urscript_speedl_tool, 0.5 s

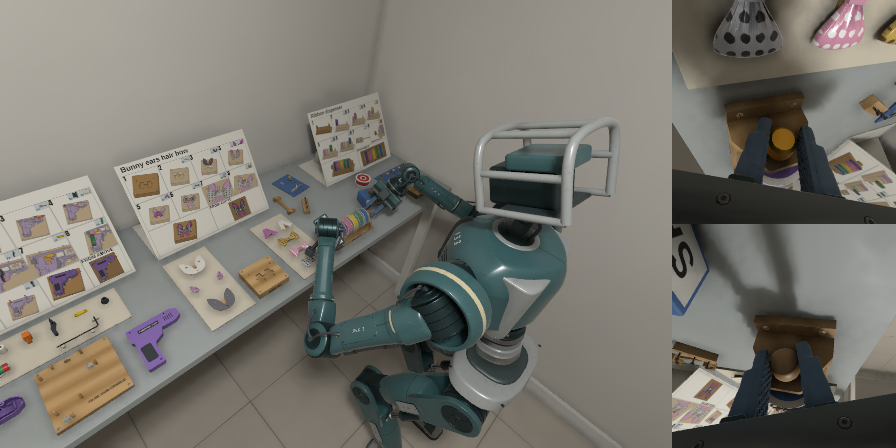R 215 846 1015, -61 76 -24, 67 33 -66, 25. L 74 846 878, 9 75 65, -62 -47 63, 25. Base. Camera 894, 8 67 74, 99 -11 0

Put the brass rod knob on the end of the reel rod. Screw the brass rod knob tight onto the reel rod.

speedl(in_tool([0.000, 0.000, 0.002, 0.26, 0.00, -0.20]), a=5) # right
rq_move(163) # right
speedl(in_tool([0.001, -0.001, 0.000, 0.21, 0.00, -0.13]), a=5) # left
rq_move(162) # left
set_base([0.000, 0.000, 0.000])
